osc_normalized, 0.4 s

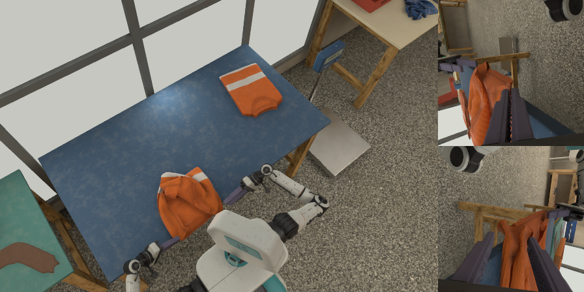R 341 -186 31, 3 88 -47, 8 47 88, 55. L 340 134 22, 7 -88 -47, -9 47 -88, 3. Base. Camera -87 248 1684, 38 -31 -87, -59 -80 3

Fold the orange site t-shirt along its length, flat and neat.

[0.130, -0.091, 0.161, 0.039, 0.032, 0.007, 0.14, 0.000, 0.000, 0.000, 0.000, 0.000, 0.000, 0.98, 0.000, 0.000, 0.000]
